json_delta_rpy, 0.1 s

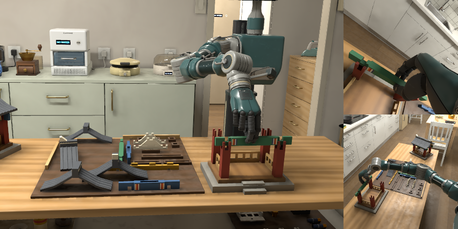R 750 -221 152, 1 2 -100, 100 1 1, 11, tips 15 32 124, 23 59 125, 7 59 125, -10 43 56, -22 42 51. Base. Camera 1750 -553 480, -96 11 -25, 10 99 3

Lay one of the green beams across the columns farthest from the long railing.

{"arm": {"position": {"x": -0.4, "y": 0.1, "z": -2.5}, "grip": 0.00}}
